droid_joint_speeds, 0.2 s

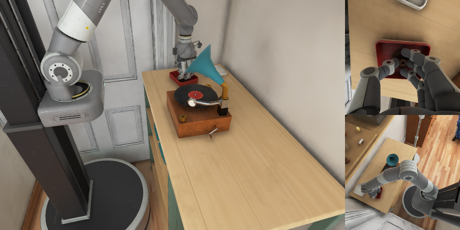R joints -3 32 26 104 -33 56 95, 556 216 35, 1 0 -100, 31 -95 0, 17, tips 0 -20 175, 30 5 176, 0 20 179, -30 5 176. Torso joints 697. Base. Camera 282 -742 550, 17 77 -62, 98 -21 1

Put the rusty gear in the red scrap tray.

[0.00, 0.01, 0.00, 0.01, 0.00, -0.01, 0.01, 0.99, 0.000, -0.020, 0.010, 0.000, 0.000, 0.000, 0.000, 0.040, 0.015, 0.000, 0.000, 0.000, 0.000, 0.000, 0.000, 0.00]
